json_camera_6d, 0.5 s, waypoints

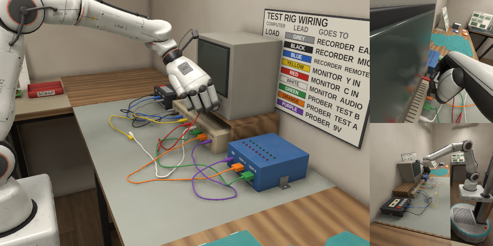R 83 -44 1031, 37 76 54, 41 38 -83, 0, tips 20 55 155, 26 77 158, 9 62 101, -14 58 90, -31 56 81. Base. Camera 519, 0 -92 -40
{"arm": {"position": [0.083, -0.044, 1.031], "rotation": [0.830, -0.531, 0.169, 0.414, 0.383, -0.826], "gripper": 0.000, "thumb": [0.020, 0.055, 0.155], "index": [0.026, 0.077, 0.158], "middle": [0.009, 0.062, 0.101], "ring": [-0.014, 0.058, 0.090], "little": [-0.031, 0.056, 0.081]}, "base": [0.000, 0.000, 0.000]}

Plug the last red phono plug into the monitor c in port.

{"arm": {"position": [0.093, -0.048, 1.034], "rotation": [0.826, -0.537, 0.173, 0.420, 0.380, -0.824], "gripper": 0.000, "thumb": [0.025, 0.064, 0.150], "index": [0.028, 0.066, 0.152], "middle": [0.009, 0.062, 0.098], "ring": [-0.014, 0.058, 0.087], "little": [-0.029, 0.056, 0.079]}, "base": [0.000, 0.000, 0.000]}
